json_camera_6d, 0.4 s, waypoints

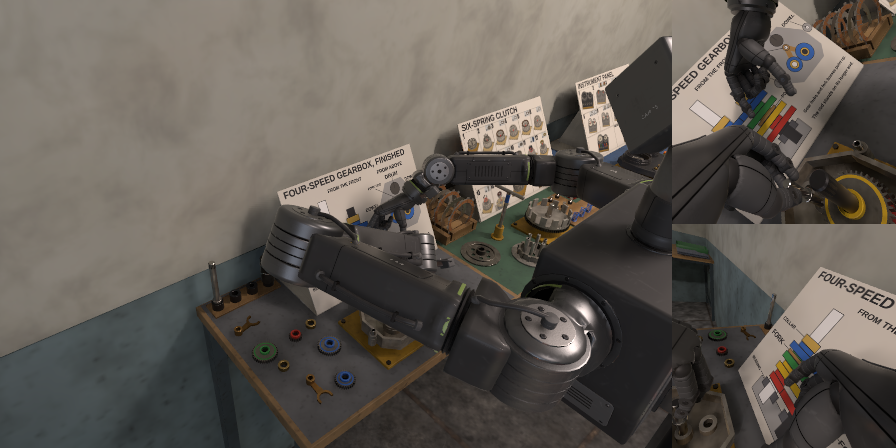R 113 38 1131, -11 98 17, -98 -13 14, 48, tips 13 -2 105, 13 81 105, 6 36 62, -9 34 55, -18 33 50. L 117 132 1060, -5 78 63, 33 61 -72, 6, tips 13 -30 105, 20 -48 105, 5 -49 106, -8 -34 51, -18 -34 46. Base. Camera 825, 3 -82 -57
{"right": {"position": [0.113, 0.038, 1.131], "rotation": [-0.162, 0.156, -0.974, -0.981, -0.133, 0.142], "gripper": 0.048, "thumb": [0.013, -0.002, 0.105], "index": [0.013, 0.081, 0.105], "middle": [0.006, 0.036, 0.062], "ring": [-0.009, 0.034, 0.055], "little": [-0.018, 0.033, 0.050]}, "left": {"position": [0.117, 0.132, 1.060], "rotation": [0.943, -0.166, 0.288, 0.328, 0.606, -0.725], "gripper": 0.006, "thumb": [0.013, -0.030, 0.105], "index": [0.020, -0.048, 0.105], "middle": [0.005, -0.049, 0.106], "ring": [-0.008, -0.034, 0.051], "little": [-0.018, -0.034, 0.046]}, "base": [0.000, 0.000, 0.000]}

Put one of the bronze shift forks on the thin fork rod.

{"right": {"position": [0.113, 0.038, 1.130], "rotation": [-0.162, 0.156, -0.974, -0.981, -0.133, 0.142], "gripper": 0.048, "thumb": [0.013, -0.002, 0.105], "index": [0.013, 0.081, 0.105], "middle": [0.006, 0.037, 0.061], "ring": [-0.009, 0.034, 0.055], "little": [-0.018, 0.033, 0.050]}, "left": {"position": [-0.040, 0.130, 1.052], "rotation": [0.944, -0.165, 0.285, 0.328, 0.568, -0.755], "gripper": 0.019, "thumb": [0.013, -0.023, 0.105], "index": [0.020, -0.055, 0.105], "middle": [0.005, -0.055, 0.105], "ring": [-0.008, -0.034, 0.054], "little": [-0.018, -0.034, 0.048]}, "base": [0.000, 0.000, 0.000]}
